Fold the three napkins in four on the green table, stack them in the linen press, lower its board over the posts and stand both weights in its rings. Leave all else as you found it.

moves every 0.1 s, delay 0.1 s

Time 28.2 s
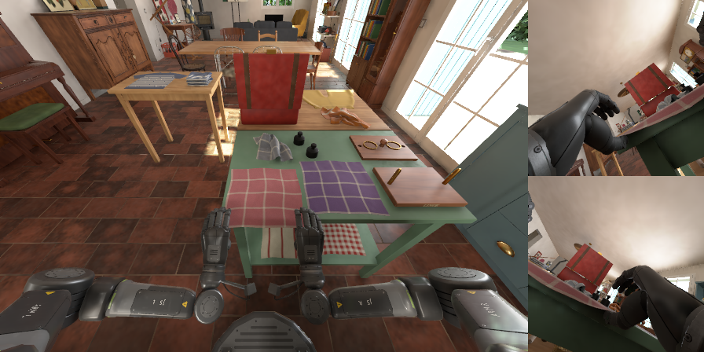C545 R530625325499534594500406534045t515517625i521576625m504577625r488578622l473580609e605606269 L473625325502534594499594466046t515484624i521424626m504423625r488422622l473421609e398605269 E500540

R500500500t500505500i500496500m500495500r500495500l500496500 L500500500t500495500i500506500m500505500r500505500l500504500
R500501499 L500501499
Rt500506500i500496500m500495500r500495500 Li500506500m500505500r500505500l500504500
R500501498t500505500i500496501m500495500r500495500l500496500 L500501498t500496500i500506500m500505500r500505500l500504500
Rt500505499i500496500m500495500r500495500 Lt500496500i500506500m500505500r500505500l500504500
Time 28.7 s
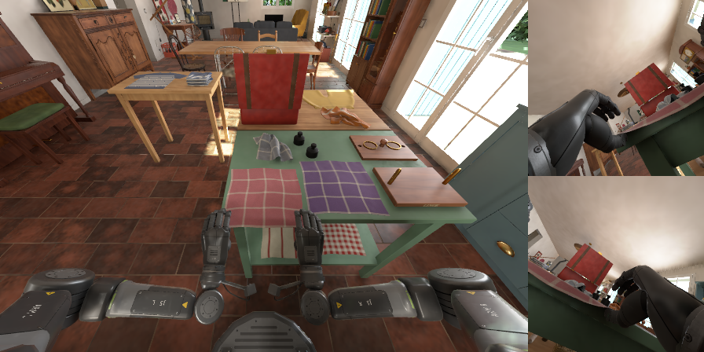C545 R530626325499534594500406534034t515523625i521572625m504571625r488572622l473575609e605607269 L473626325502534594499594466034t515479624i521431626m504429625r488428622l473425609e398605269 E500540

R500501499t500505500i500495500m500495500r500495500l500496500 L500501499t500496500i500506500m500505500r500505500l500504500
R500501499t500505500i500494500m500495500r500495500l500496500 L500501499t500496500i500506500m500505500r500505500l500504500
Ri500495500m500495500r500495500l500496500 Lt500496500i500506500m500505500r500505500l500505500
R500501498t500505500i500495500m500495500r500495500l500495500 L500500499t500496500i500506500m500505500r500505500l500505500
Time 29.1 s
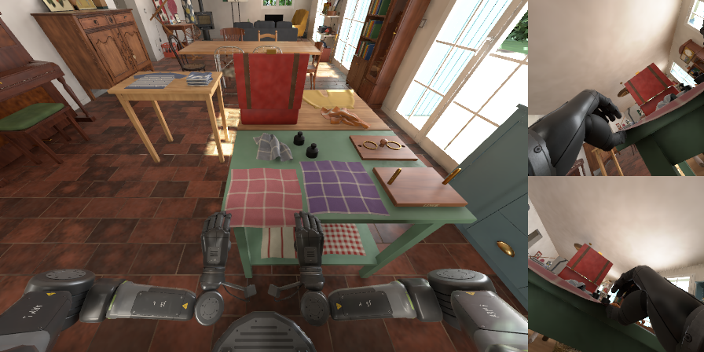C545 R530626324499534594500406534023t515528625i521566626m504565625r488566622l473571609e605607269 L473626325502534594499594466024t515474624i521437626m504435625r488434622l473430609e398605269 E500540

Rt500505500i500494500m500495500r500495500l500495500 L500500499t500495500i500507500m500505500r500505500l500505500
R500501498t500505500i500495500m500495500r500495500l500495500 L500501498t500495500i500507500m500505500r500505500l500505500
Rt500505500i500494500m500495500r500495500l500494500 L500501498t500495500i500507500m500505500r500505500l500506500
R500501499t500505500i500494500m500495500r500494500l500494500 L500501499t500495500i500507499m500505500r500505500l500506500
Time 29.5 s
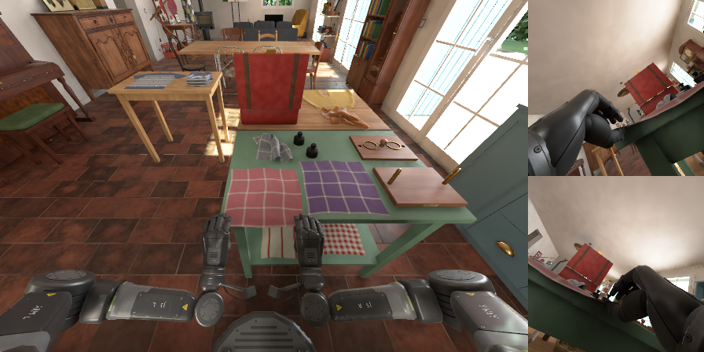C545 R530627324499534594500406534011t515533625i521560626m504559625r488560622l473565609e605607268 L473627324502534594499594466011t515469624i521445626m504441626r488440622l472436609e398606268 E500540

R500502499t500505500i500494500m500495500r500494500l500494500 L501502499t500495500i500507498m500505500r500505500l500506500
R500503498t499505500i500494500m500495500r500494500l500494500 L501502499t500495500m500505500r500505500l500506500
R500502498t499506500i500494500m500494500r500494500l500494500e498500503 L500502498t500495500m500506500r500505500l500506500
R500501499t500506500i500493499m500494500r500494500l500494500 Lt500494499m500506499r500506500l500506500
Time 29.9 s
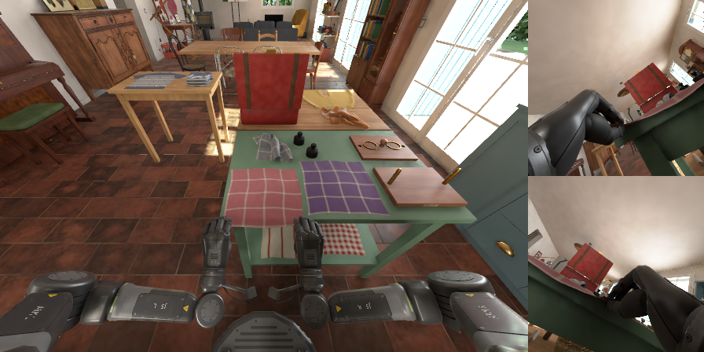C545 R530628323499534594500406534000t515539625i521553626m504553626r488553622l472557610e605608268 L474628324502534594499594466002t515465625i521451625m504447626r488446622l472444610e399606268 E500540

R500498501t500508499m500494499r500495500l500494500 L500499500t500493499m500506499r500506500l500506500
R500492504496500500500t501507498m500498499l500495500 L500492504496500500500t500496499i500501499m500501499e497493505
R500485508493500499500t502514495i499491497m500496497 L500485508492500500500t501490497i499505498m500502499
R500481509491501499500t503520492i498488495m501494496 L500482510491500500500t501483494i499509497m500504498
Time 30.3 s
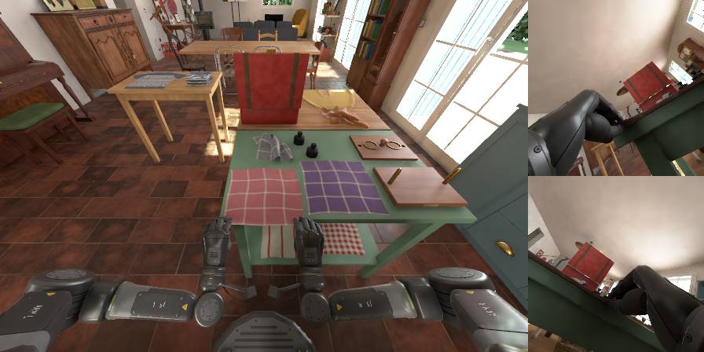C545 R530626324498538593500407538000t514539626i522552626m504551626r488547622l472550610e605607269 L473626325502538593499593462000t515463625i522449626m504450626r488453622l472450610e398605269 E500540

R500482508491501500500t503522491i498487495 L500483509491500500500t502480493i498512496
R500488505494500500500 L500488505m501505497
R500495502
hold
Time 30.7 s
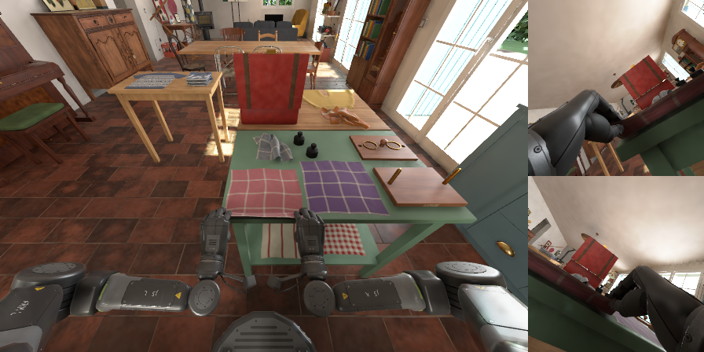C545 R530621327499547588499412547000t513539625i521551626m505550625r488547622l472549610e607603271 L474621327502547588499588453000t514462625i520449626m504451625r488453622l472451610e395601271 E500540

L500499500500500500500
hold
R501499500
R501496502498500500500 L499497503497500500500
R500493506494500500500 L500493506494500500500
R500487511489500500500 L500486511489500500500
